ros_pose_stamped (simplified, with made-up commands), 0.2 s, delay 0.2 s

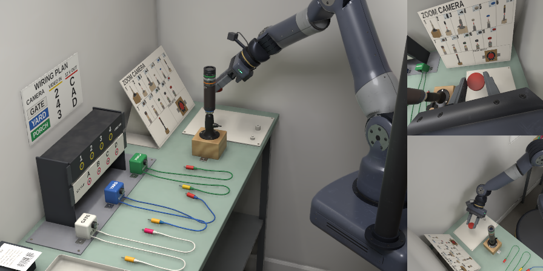R 666 74 148, 51 51 -69, 70 -71 0, 39. Camera -671 1115 912, 70 -52 -49, -60 -80 0
pose: {position: {x: 0.6658, y: 0.0741, z: 0.1481}, orientation: {x: -0.850, y: -0.349, z: -0.363, w: 0.151}}
gripper: {position: 0.0390}

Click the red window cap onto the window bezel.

pose: {position: {x: 0.6415, y: 0.0988, z: 0.2382}, orientation: {x: -0.850, y: -0.350, z: -0.363, w: 0.152}}
gripper: {position: 0.0341}
